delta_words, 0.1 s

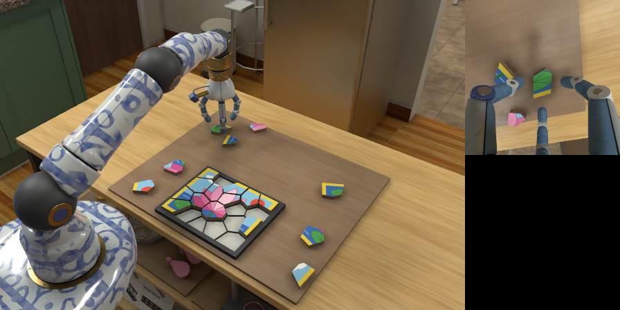R -46 782 1147, 1 100 0, -12 0 99, 68, tips 0 -42 147, 36 21 147, -36 21 147. Base. Camera 828, -1 62 78, 100 2 0

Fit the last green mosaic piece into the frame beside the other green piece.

R down 2 tipaway 0 close 2t500502500i498499500m502499500
